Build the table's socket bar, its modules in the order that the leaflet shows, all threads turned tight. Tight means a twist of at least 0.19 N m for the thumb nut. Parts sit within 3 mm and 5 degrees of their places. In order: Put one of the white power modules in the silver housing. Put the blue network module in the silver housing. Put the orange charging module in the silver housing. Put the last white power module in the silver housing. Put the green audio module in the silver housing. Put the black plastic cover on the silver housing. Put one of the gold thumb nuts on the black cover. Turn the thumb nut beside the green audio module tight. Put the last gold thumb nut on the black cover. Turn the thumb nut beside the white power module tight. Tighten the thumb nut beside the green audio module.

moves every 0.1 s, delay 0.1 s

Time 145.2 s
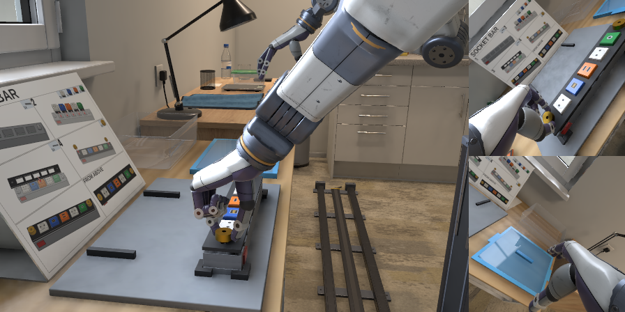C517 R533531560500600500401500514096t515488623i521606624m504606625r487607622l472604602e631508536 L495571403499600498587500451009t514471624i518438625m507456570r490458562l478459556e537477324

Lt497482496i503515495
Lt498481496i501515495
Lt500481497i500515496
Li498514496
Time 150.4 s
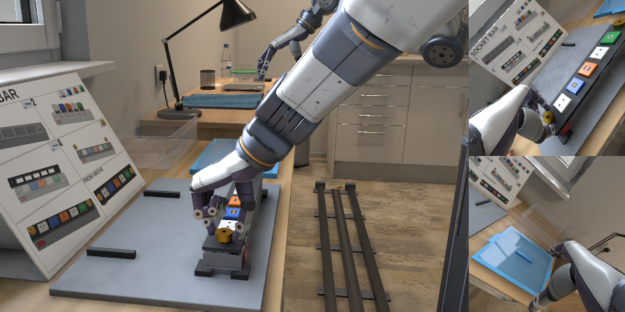C517 R533531560500600500401500514096t515488623i521606624m504606625r487607622l472604602e631508536 L495571403499600498587500451016t516475624i516433625m507456570r490458562l478459556e537477324

Lt501483496i502517496
Lt497485497
Lt497486496i503515495
Lt497485496i504515495
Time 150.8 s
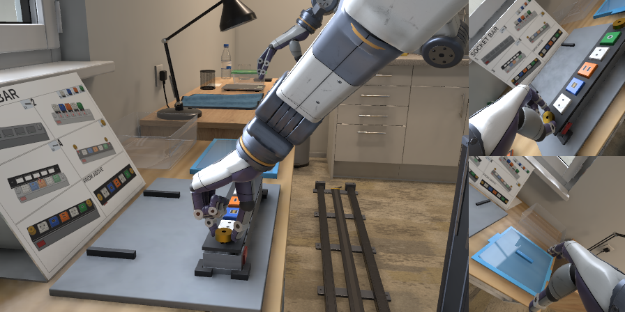C517 R533531560500600500401500514096t515488623i521606624m504606625r487607622l472604602e631508536 L495571403499600498587500451010t515472624i515437625m507456570r490458562l478459556e537477324

Lt496484496
Lt497483496i504515495
Lt497482496i503516495
Lt498481496i502516495
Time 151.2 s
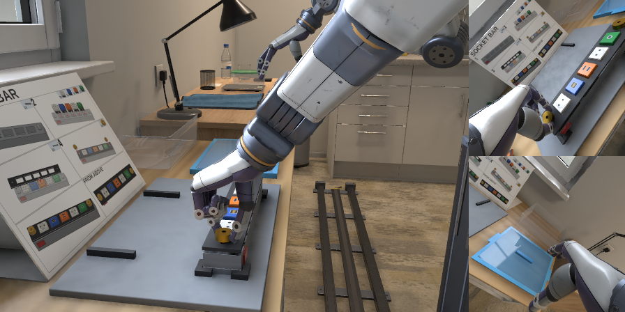C517 R533531560500600500401500514096t515488623i521606624m504606625r487607622l472604602e631508536 L496571403499600498587500451008t510471624i523440625m507456570r490458562l478459556e537477324

Lt499481497i500515496
Li499514496
Lt495497499i504500500
Lt494500499i505496500
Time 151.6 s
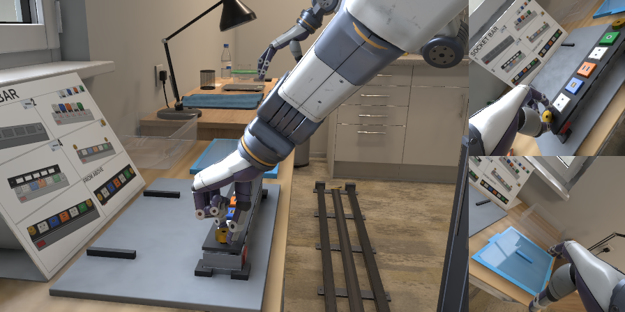C517 R533531560500600500401500514096t515488623i521606624m504606625r487607622l472604602e631508536 L496571403499600498587500451003t504468625i527445625m507456570r490458562l478459556e537477324

Li504495500
Lt501504500i499493500
Lt509507500i492491500
Lt515508500i486491501
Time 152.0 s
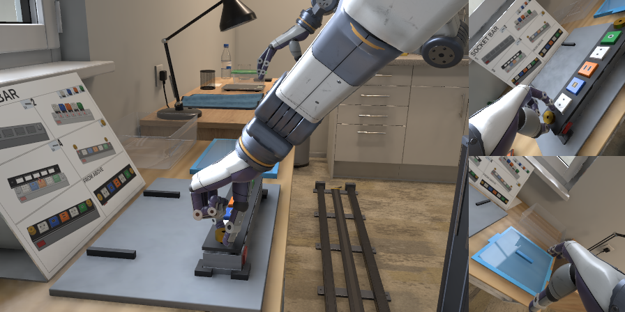C517 R533531560500600500401500514096t515488623i521606624m504606625r487607622l472604602e631508536 L495571403499600498587500451010t502472624i528437625m507456570r490458562l478459556e537477324

Lt515505500i487495501
Lt509498499i493503499
Lt504489498i499512498
Lt501483497i502517496
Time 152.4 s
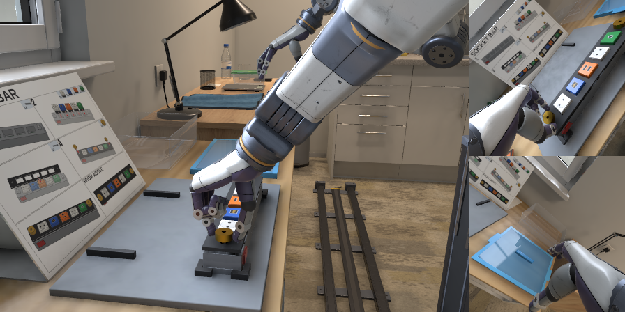C517 R533531560500600500401500514096t515488623i521606624m504606625r487607622l472604602e631508536 L495571403499600498587500451014t516474624i515434625m507456570r490458562l478459556e537477324

Lt497485497i502516496
hold
Lt497485496i503515495
Lt497484496i504515495
Lt497483496i505516495
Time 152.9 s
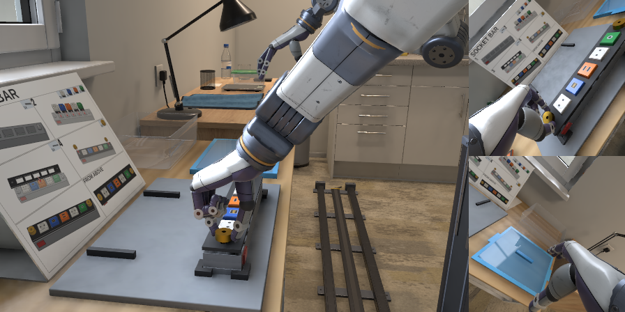C517 R533531560500600500401500514096t515488623i521606624m504606625r487607622l472604602e631508536 L495571403499600498587500451010t515472624i516437625m507456570r490458562l478459556e537477324

Lt497482496
Lt497482496i502515495
Lt499481496i501515495
Lt500481497i499515496
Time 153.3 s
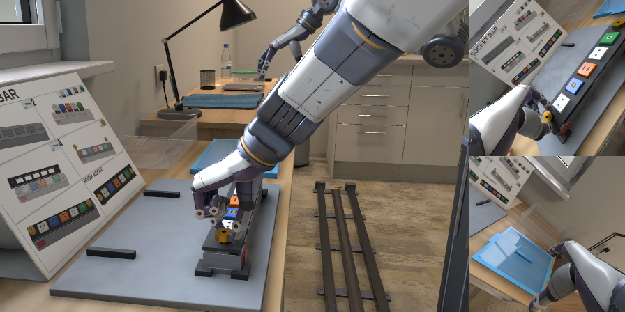C517 R533531560500600500401500514096t515488623i521606624m504606625r487607622l472604602e631508536 L496571403499600498587500451007t509470625i523441625m507456570r490458562l478459556e537477324

Lt495496500i504500501
Lt494499500i504496501
Lt494500499i505495500
Lt499502499i502494500
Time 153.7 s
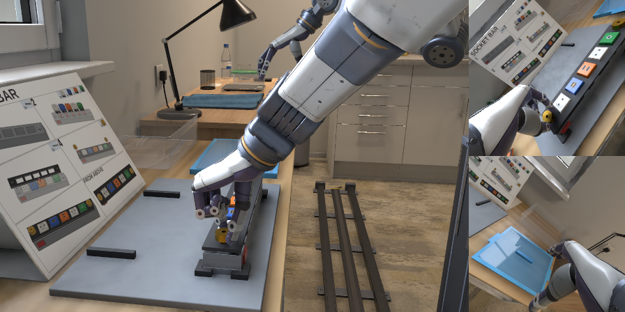C517 R533531560500600500401500514096t515488623i521606624m504606625r487607622l472604602e631508536 L496571403499600498587500451004t501468625i529443625m507456570r490458562l478459556e537477324

Lt506506499i495492500
Lt513508500i488491501
Lt516506500i486494500
Lt511501500i490500500
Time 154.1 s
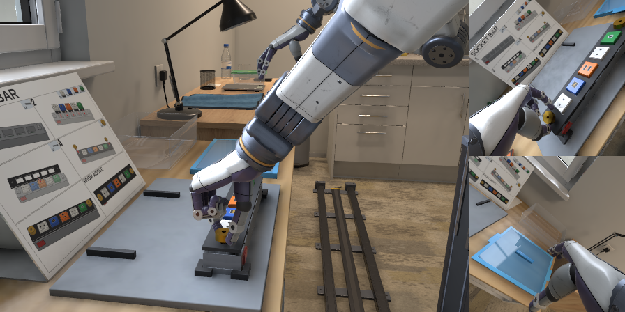C517 R533531560500600500401500514096t515488623i521606624m504606625r487607622l472604602e631508536 L495571403499600498587500451013t506473624i525434625m507456570r490458562l478459556e537477324

Lt506493499i497508499
Lt502485497i501515497
Lt501484496i502516496
Lt497486496
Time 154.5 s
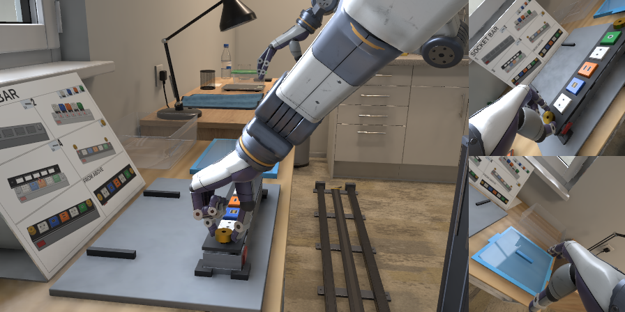C517 R533531560500600500401500514096t515488623i521606624m504606625r487607622l472604602e631508536 L495571403499600498587500451011t517472624i516436625m507456570r490458562l478459556e537477324

Lt497486496i503515495
Lt496485496
Lt497484497i504516495
Lt497483496i504515495
Lt497482496i503516495
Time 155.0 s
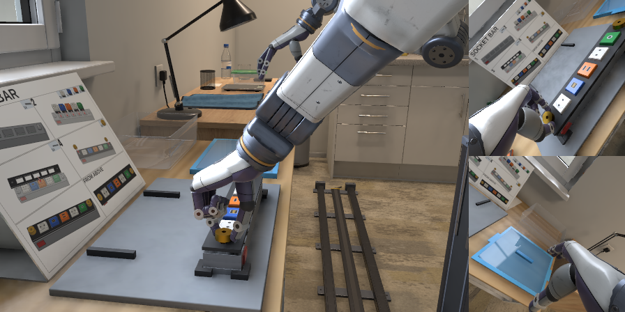C517 R533531560500600500401500514096t515488623i521606624m504606625r487607622l472604602e631508536 L496571403499600498587500451009t512471624i520439625m507456570r490458562l478459556e537477324

Lt498481496i501515495
Lt500481497i499515495
hold
Lt494497500i504499501
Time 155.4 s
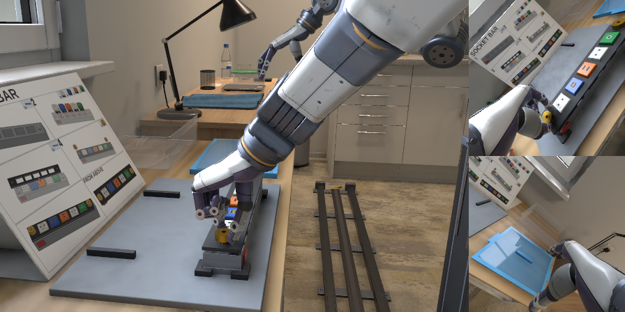C517 R533531560500600500401500514096t515488623i521606624m504606625r487607622l472604602e631508536 L496571403499600498587500451004t505469625i526443625m507456570r490458562l478459556e537477324

Lt494500500i506496501
Lt496501499i505494500
Lt503505499i498492500
Lt511507499i491490500
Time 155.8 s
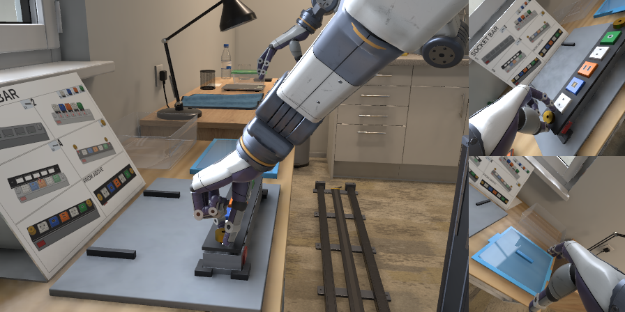C517 R533531560500600500401500514096t515488623i521606624m504606625r487607622l472604602e631508536 L495571403499600498587500451004t499468625i531442625m507456570r490458562l478459556e537477324

Lt515507500i485492501
Lt513503500i488497500
Lt508496499i494505499
Lt503488498i500513498
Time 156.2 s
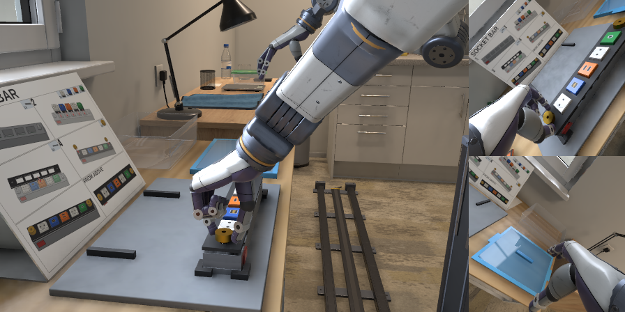C517 R533531560500600500401500514096t515488623i521606624m504606625r487607622l472604602e631508536 L495571403499600498587500451016t515475624i516432625m507456570r490458562l478459556e537477324

Lt501484496i502517496
Lt497485497i502515496
Li502515495
Lt497485496i503515495
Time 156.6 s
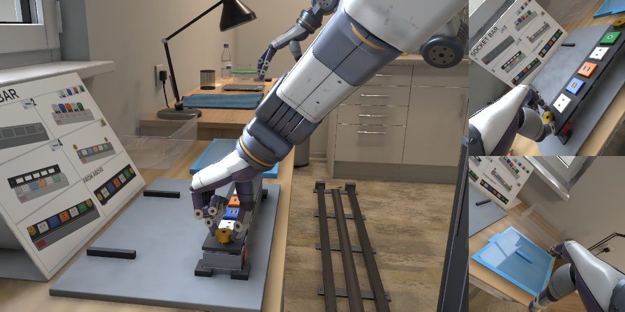C517 R533531560500600500401500514096t515488623i521606624m504606625r487607622l472604602e631508536 L495571403499600498587500451010t515472624i516437625m507456570r490458562l478459556e537477324

Lt497484496i504515495
Lt497483496i505516495
Lt497482496i504516495
Lt498482496i502516495
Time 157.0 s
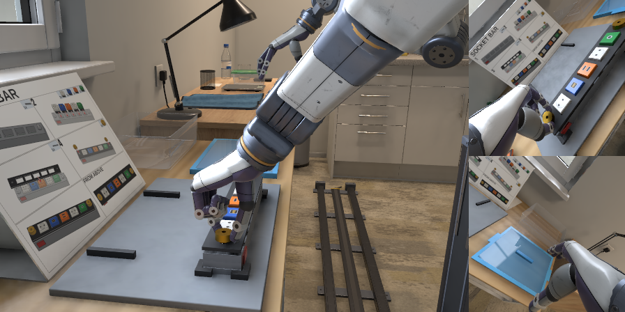C517 R533531560500600500401500514096t515488623i521606624m504606625r487607622l472604602e631508536 L496571403499600498587500451007t510470625i523440625m507456570r490458562l478459556e537477324

Lt499481497
Li498514496
Lt495496500i504500501
Lt494499499i506497500
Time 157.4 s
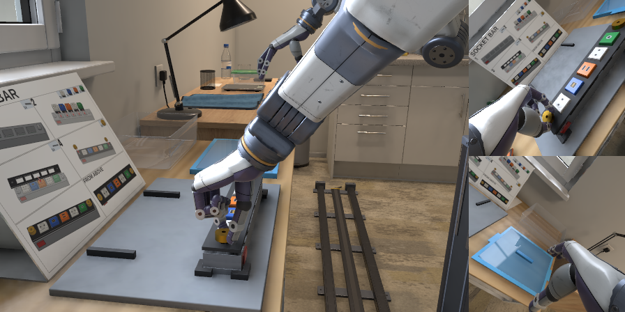C517 R533531560500600500401500514096t515488623i521606624m504606625r487607622l472604602e631508536 L496571403499600498587500451003t503468625i527445625m507456570r490458562l478459556e537477324

Lt494500499i505495500
Lt499503499i500493500
L500500501t508507500i493491501
Lt515508500i487491501
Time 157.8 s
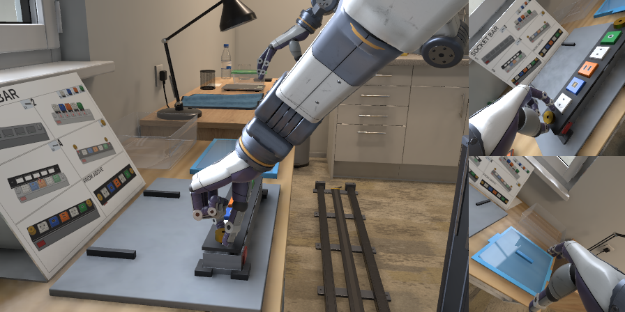C517 R533531560500600500401500514096t515488623i521606624m504606625r487607622l472604602e631508536 L495571403499600498587500451007t499470624i530439625m507456570r490458562l478459556e537477324

Lt516506500i486495500
Lt510499499i491501499
Lt505491498i498509498
Lt501484497i501516497
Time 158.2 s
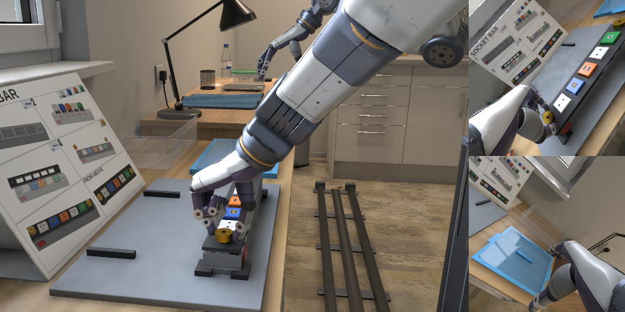C517 R533531560500600500401500514096t515488623i521606624m504606625r487607622l472604602e631508536 L495571403499600498587500451015t516475624i515434625m507456570r490458562l478459556e537477324

Lt497485497i502516496
hold
Lt497486496i503515495
Lt497485496i504515495
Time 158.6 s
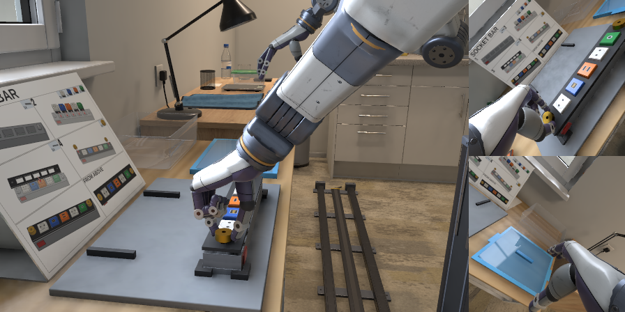C517 R533531560500600500401500514096t515488623i521606624m504606625r487607622l472604602e631508536 L495571403499600498587500451010t515471624i515437625m507456570r490458562l478459556e537477324

Lt497484496i505516495
Lt496483496i504516495
Lt497482496i503515495
Lt498481497i501515496
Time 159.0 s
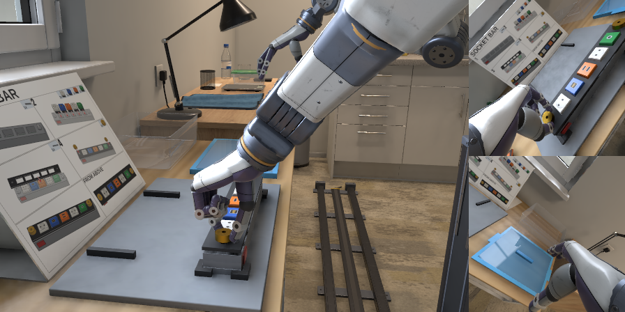C517 R533531560500600500401500514096t515488623i521606624m504606625r487607622l472604602e631508536 L496571403499600498587500451008t510471624i522440625m507456570r490458562l478459556e537477324

Li500515496
Lt494496500i504501501
Lt495498499i505497500
Lt494500499i505495500
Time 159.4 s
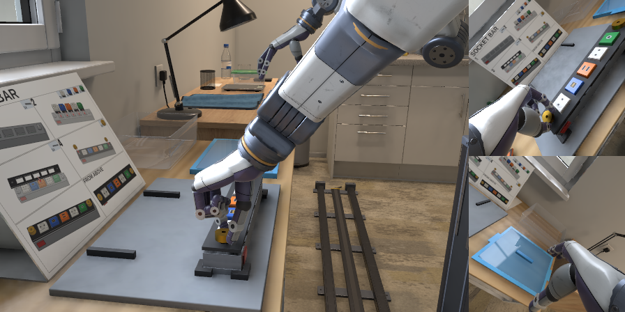C517 R533531560500600500401500514096t515488623i521606624m504606625r487607622l472604602e631508536 L496571403499600498587500451004t501468625i529444625m507456570r490458562l478459556e537477324

Lt498502499i503495500
Lt504505500i496492500
Lt512507500i489490501
Lt516506500i485492500
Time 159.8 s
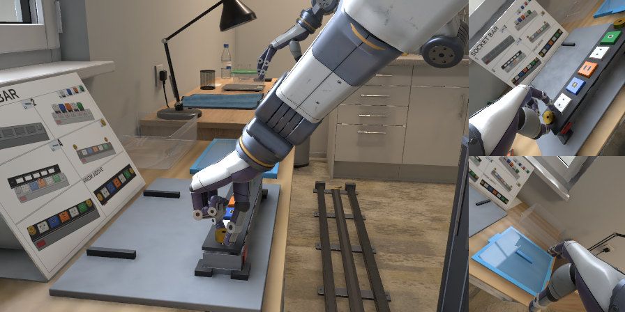C517 R533531560500600500401500514096t515488623i521606624m504606625r487607622l472604602e631508536 L495571403499600498587500451012t504473624i526435625m507456570r490458562l478459556e537477324

Lt513502500i489498500
Lt507494499i496506499
Lt502487498i500514498
Lt501484496i502517496
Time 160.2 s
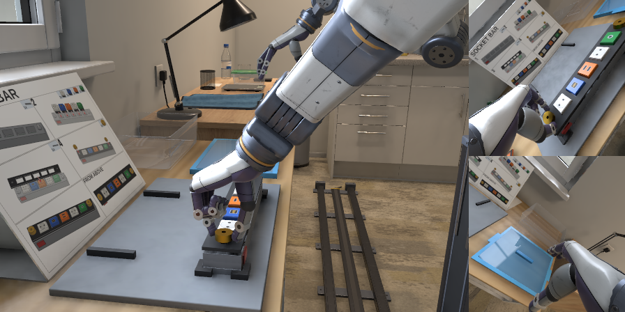C517 R533531560500600500401500514096t515488623i521606624m504606625r487607622l472604602e631508536 L495571403499600498587500451012t517473624i516435625m507456570r490458562l478459556e537477324

Lt497486497
Lt497486496i503515495
Lt497485496i504515495
Lt496484496i504515495
Lt496483496i504515495
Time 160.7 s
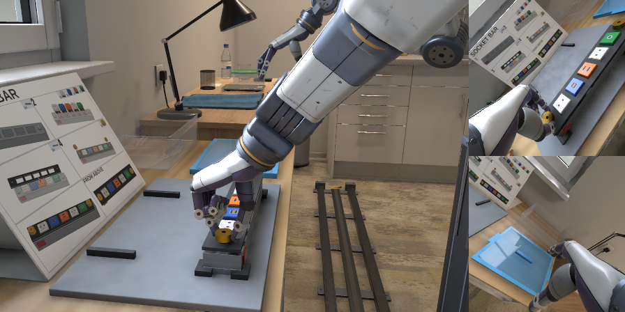C517 R533531560500600500401500514096t515488623i521606624m504606625r487607622l472604602e631508536 L495571403499600498587500451010t515471624i517438625m507456570r490458562l478459556e537477324

Lt497482496i503515495
Lt498482496i502516495
Lt500481497
Li498514496
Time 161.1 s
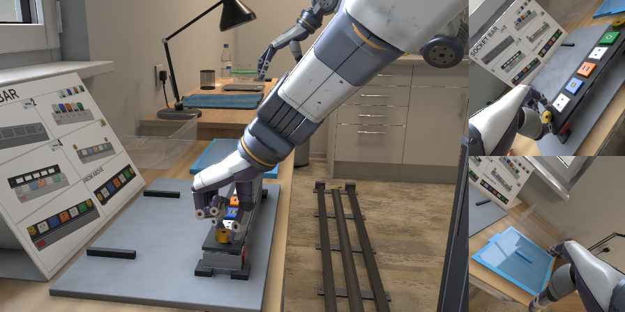C517 R533531560500600500401500514096t515488623i521606624m504606625r487607622l472604602e631508536 L496571403499600498587500451005t507469624i525443624m507456570r490458562l478459556e537477324

Lt495497500i504499501
Lt493499499i506496501
Lt494500499i505495500
Lt500504499i499493500
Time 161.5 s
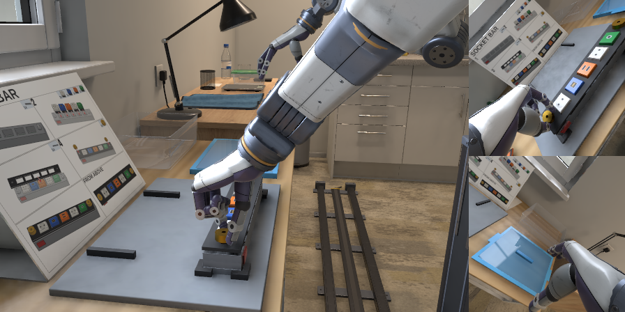C517 R533531560500600500401500514096t515488623i521606624m504606625r487607622l472604602e631508536 L495571403499600498587500451004t500468625i530443625m507456570r490458562l478459556e537477324

Lt509507500i492490501
Lt515508500i486491501
Lt515505500i487495500
Lt510498499i493503499
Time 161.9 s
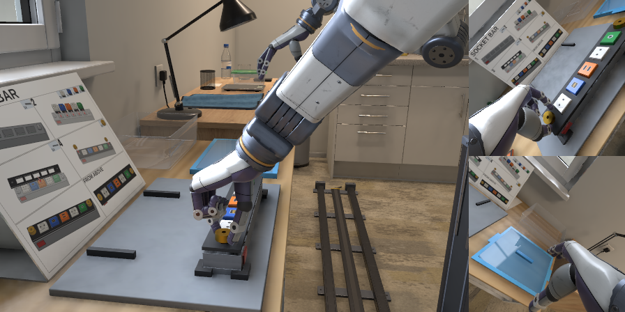C517 R533531560500600500401500514096t515488623i521606624m504606625r487607622l472604602e631508536 L495571403499600498587500451015t508474624i522433626m507456570r490458562l478459556e537477324

L500501500t504489498i499511498
Lt501483497i502517497
Lt497485497i502516496
hold
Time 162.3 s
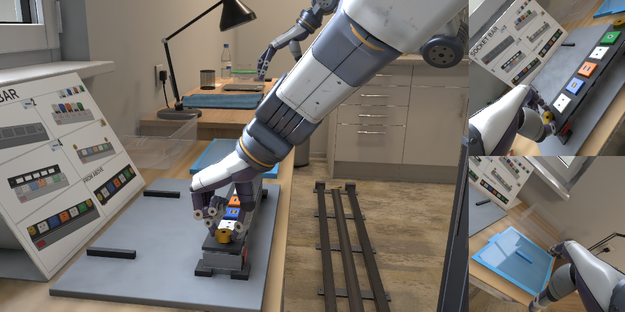C517 R533531560500600500401500514096t515488623i521606624m504606625r487607622l472604602e631508536 L495571403499600498587500451010t517472624i516437625m507456570r490458562l478459556e537477324

Lt497486496i503515495
Lt497485496i504515495
Lt496484496i504515495
Lt496483496i503515495
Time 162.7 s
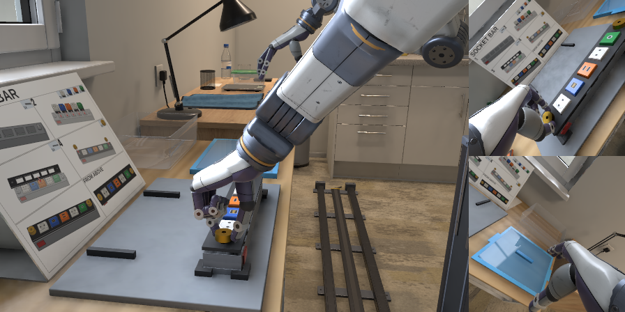C517 R533531560500600500401500514096t515488623i521606624m504606625r487607622l472604602e631508536 L495571403499600498587500451009t514471624i518438625m507456570r490458562l478459556e537477324

Lt497482497i502515495
Lt499481497i502515495
Li500515496
Lt494496499i504500500
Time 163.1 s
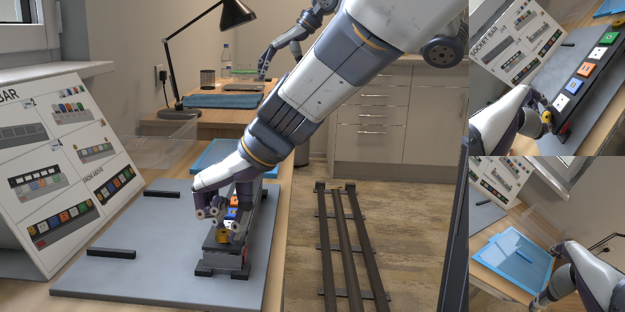C517 R533531560500600500401500514096t515488623i521606624m504606625r487607622l472604602e631508536 L496571403499600498587500451005t507469625i525443625m507456570r490458562l478459556e537477324

Lt494499499i505496501
Lt494500499i505495500
Lt498502499i501494500
Lt506506500i495491501
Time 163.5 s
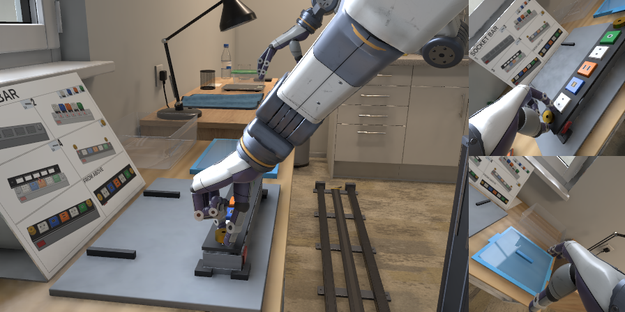C517 R533531560500600500401500514096t515488623i521606624m504606625r487607622l472604602e631508536 L495571403499600498587500451004t500468624i530443625m507456570r490458562l478459556e537477324

Lt513508500i488490501
Lt516506500i486493500
Lt511501500i490500500
Lt506493499i497508499
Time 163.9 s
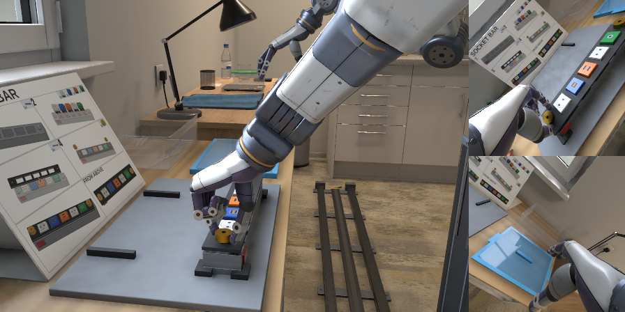C517 R533531560500600500401500514096t515488623i521606624m504606625r487607622l472604602e631508536 L495571403499600498587500451016t511475624i519433625m507456570r490458562l478459556e537477324

Lt502485497i501515497
Lt501484497i502516496
Lt497486497
Lt497486496i503515495
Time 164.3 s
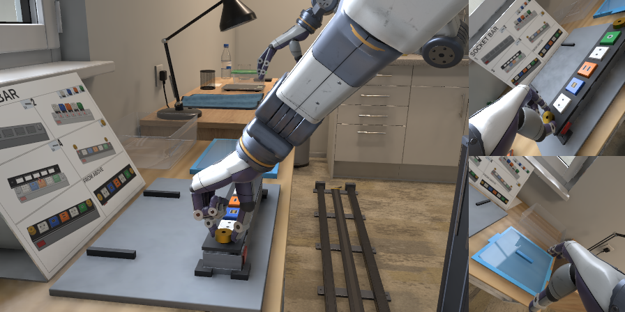C517 R533531560500600500401500514096t515488623i521606624m504606625r487607622l472604602e631508536 L495571403499600498587500451010t516471624i515437625m507456570r490458562l478459556e537478324

Lt497485496i504515495
Lt496484496i504516495
Lt496483496i504515495
Lt497482496i503516495
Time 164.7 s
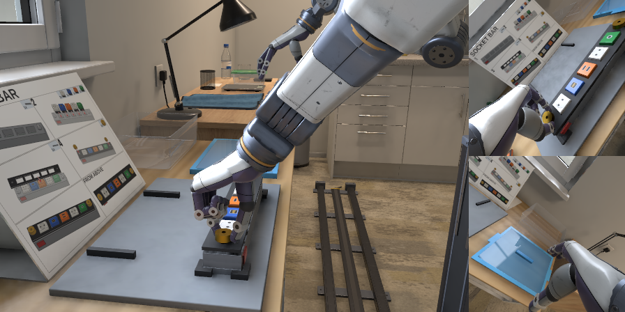C517 R533531560500600500401500514096t515488623i521606624m504606625r487607622l472604602e631508536 L496571403499600498587500451008t511471624i521439625m507456570r490458562l478459556e537478324

Lt499481496i502516495
Lt500481497
Li498513496
Lt494497500i504498501
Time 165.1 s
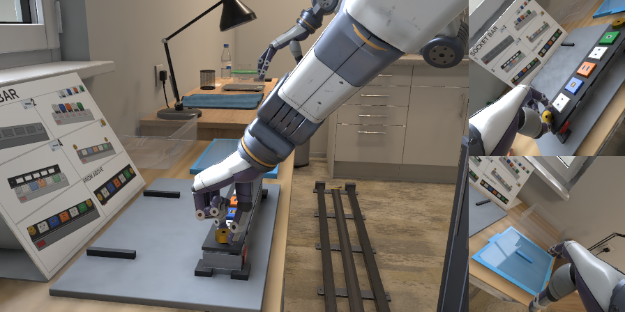C517 R533531560500600500401500514096t515488623i521606624m504606625r487607622l472604602e631508536 L496571403499600498587500451003t505468625i526445624m507456570r490458562l478459556e537477324

Lt494500499i506495500
Lt495501499i504494500
Lt503505499i498492500
Lt511508500i491490501
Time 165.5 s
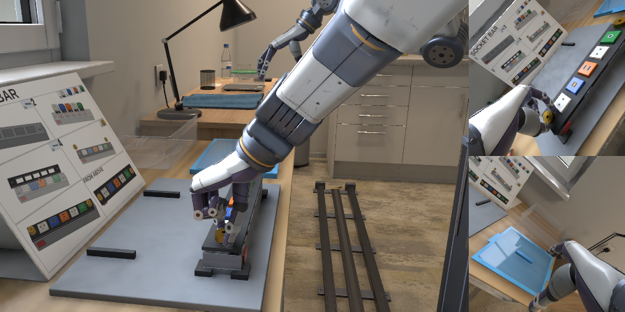C517 R533531560500600500401500514096t515488623i521606624m504606625r487607622l472604602e631508536 L495571403499600498587500451005t499469624i530442624m507456570r490458562l478459556e537477324

Lt516507500i486491501
Lt513503500i488497500
Lt508496499i494505499
Lt503488498i500513498
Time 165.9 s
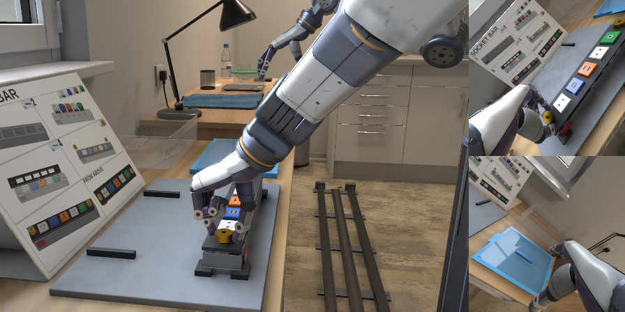C517 R533531560500600500401500514096t515488623i521606624m504606625r487607622l472604602e631508536 L495571403499600498587500451016t515475624i516433625m507456570r490458562l478459556e537477324

Lt501484497i502516497
Lt497485497i502515496
hold
Lt497485496i503515495
Lt497485496i504515495
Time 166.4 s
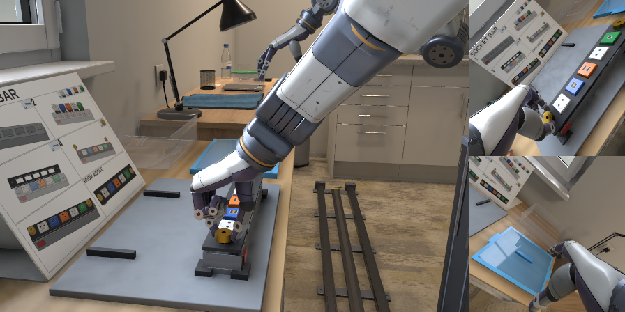C517 R533531560500600500401500514096t515488623i521606624m504606625r487607622l472604602e631508536 L495571403499600498587500451010t515471624i516437625m507456570r490458562l478459556e537477324

Lt496484496i504516495
Lt496483496i503515495
Lt497482496i502515495
Lt499481497i501515496
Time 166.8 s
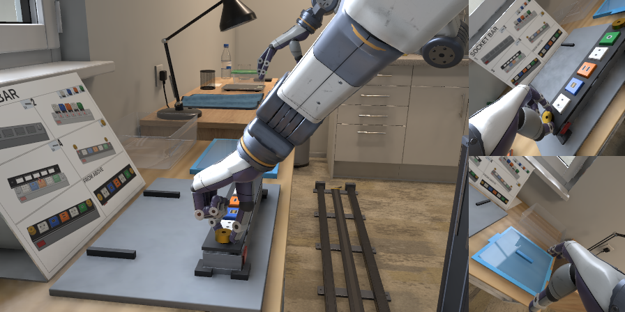C517 R533531560500600500401500514096t515488623i521606624m504606625r487607622l472604602e631508536 L496571403499600498587500451007t509470624i523441625m507456570r490458562l478459556e537478324

Lt501481497i499514496
Lt495496499i504500500
Lt494499499i506496500
Lt494500499i505495500
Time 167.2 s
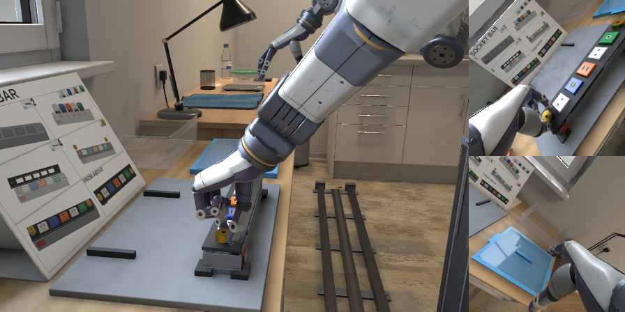C517 R533531560500600500401500514096t515488623i521606624m504606625r487607622l472604602e631508536 L496571403499600498587500451003t504468625i527445625m507456570r490458562l478459556e537477324

Lt499503500i500494501
Lt508507500i494491501
Lt515508500i488490501
Lt515506500i486494500
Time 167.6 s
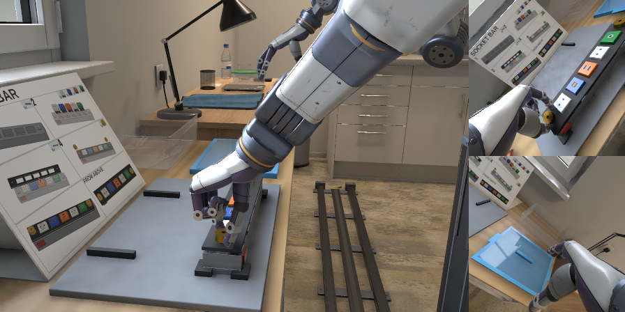C517 R533531560500600500401500514096t515488623i521606624m504606625r487607622l472604602e631508536 L495571403499600498587500451012t504473625i526436625m507456570r490458562l478459556e537477324

Lt510499499i491501499
Lt504491498i497509498
Lt502484497i502516497
Lt498485497i503516496
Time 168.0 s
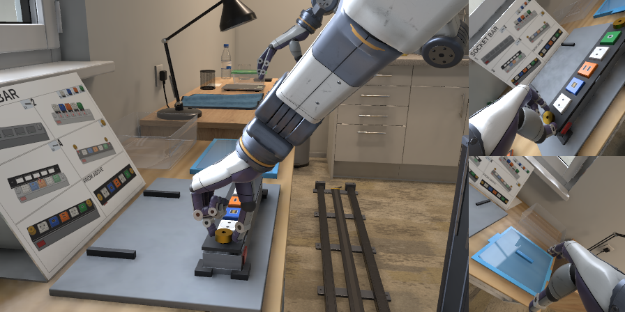C517 R533531560500600500401500514096t515488623i521606624m504606625r487607622l472604602e631508536 L495571403499600498587500451011t517472624i515436625m507456570r490458562l478459556e537477324

Lt497486497
Lt497486496
Lt497485496i503515495
Lt497484496i504515495
